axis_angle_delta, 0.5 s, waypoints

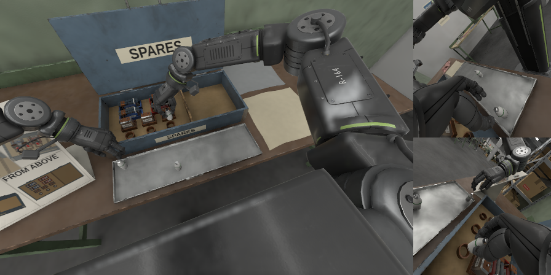R 519 -18 105, 0 0 -100, 0 100 0, 10, tips 13 27 105, 20 49 105, 5 50 106, -9 36 47, -18 35 43. L 418 187 95, 0 0 -100, 37 93 0, 39, tips 12 -14 104, 20 -65 105, 5 -66 105, -8 -34 55, -18 -33 50. Base. Head -20 58. Camera 119 -22 539, 49 -18 -85, -34 -94 0

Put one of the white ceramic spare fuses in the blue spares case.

right position: 0.2 0.4 -0.2; rotation: 0.50 -0.41 -0.76 0.6; gripper: 0.0; thumb: 0.2 1.6 -0.6; index: -0.2 -0.7 -0.3; middle: 0.0 -0.9 -0.4; ring: 0.0 0.0 0.0; little: 0.0 0.0 0.0
left position: -0.2 0.0 -0.4; rotation: 0.31 -0.14 -0.94 1.6; gripper: 3.9; thumb: 0.0 0.0 0.0; index: 0.0 0.0 -0.1; middle: 0.0 0.0 0.0; ring: 0.0 0.0 0.0; little: 0.0 0.0 0.0
base: 0.0 0.0 0.0
